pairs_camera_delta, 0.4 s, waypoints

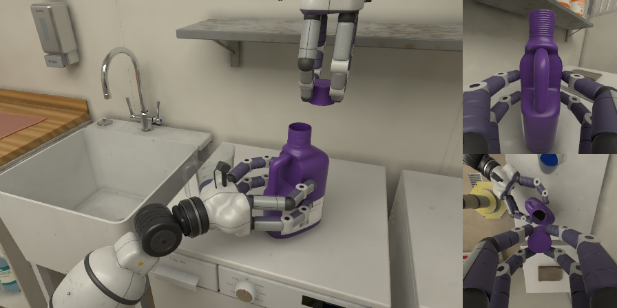R 193 -138 689, 2 87 49, 36 -46 81, 27, tips 30 -27 234, 29 26 234, -29 19 233, -29 -19 233. L 146 73 815, 89 -25 39, 46 42 -78, 93, tips 29 62 234, 29 -57 233, -29 -58 234, -29 58 234. Camera 597, -2 -87 -49

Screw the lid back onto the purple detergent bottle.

R: position x=+0 y=+0 z=+0 rotation rx=+0.1 ry=+0.0 rz=+0.0 grip=-15 thumb thumb_x=-3 thumb_y=+23 thumb_z=-10 index index_x=+10 index_y=-36 index_z=-17 middle middle_x=+8 middle_y=-20 middle_z=-8 ring ring_x=+8 ring_y=+21 ring_z=-9 | L: position x=+6 y=+1 z=+3 rotation rx=-0.1 ry=-0.3 rz=+0.0 grip=-8 thumb thumb_x=+0 thumb_y=-6 thumb_z=+1 index index_x=+0 index_y=+2 index_z=+1 middle middle_x=+0 middle_y=+0 middle_z=+1 ring ring_x=+0 ring_y=+1 ring_z=+1
